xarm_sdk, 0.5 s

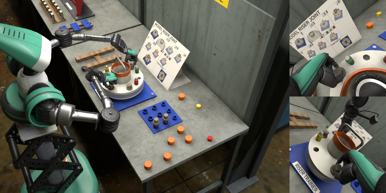R 455 19 951, 13 7 -99, 94 32 14, 9, tips 11 31 123, 16 65 125, 7 43 67, -10 41 60, -21 39 54. L 652 129 955, -12 -6 -99, -99 0 12, 9, tips 17 -30 124, 15 -65 125, 6 -43 67, -10 -40 59, -21 -39 53. Base. Camera -23 -1310 2220, 34 63 -70, 88 -48 -1
right.set_servo_cartesian([454.9, 18.8, 951.3, 171.9, -1.3, 109.0])
right.set_gripper_position(76)
right.move_thumb(11.3, 30.9, 123.2)
right.move_index(16.4, 65.4, 125.1)
right.move_middle(6.6, 43.5, 67.3)
right.move_ring(-9.9, 40.6, 59.9)
right.move_little(-21.1, 39.3, 53.9)
left.set_servo_cartesian([651.6, 129.1, 954.6, 173.1, -3.6, -89.8])
left.set_gripper_position(81)
left.move_thumb(17.1, -30.1, 123.8)
left.move_index(14.9, -65.1, 125.1)
left.move_middle(6.3, -43.3, 66.6)
left.move_ring(-9.6, -40.1, 59.3)
left.move_little(-21.0, -39.4, 53.5)
base.move(0.0, 0.0, 0.0)

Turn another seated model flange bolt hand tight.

right.set_servo_cartesian([453.9, 19.3, 952.0, 173.0, -3.6, 92.6])
right.set_gripper_position(0)
right.move_thumb(21.4, 59.1, 111.1)
right.move_index(20.5, 35.4, 112.1)
right.move_middle(6.6, 44.5, 62.9)
right.move_ring(-9.9, 41.6, 56.9)
right.move_little(-21.1, 40.3, 52.0)
left.set_servo_cartesian([651.7, 130.1, 955.9, 175.0, -5.8, -111.2])
left.set_gripper_position(0)
left.move_thumb(18.2, -58.3, 112.5)
left.move_index(20.8, -35.2, 112.8)
left.move_middle(6.3, -44.4, 62.8)
left.move_ring(-10.6, -41.9, 56.6)
left.move_little(-21.0, -40.3, 52.1)
base.move(0.0, -0.1, 0.0)
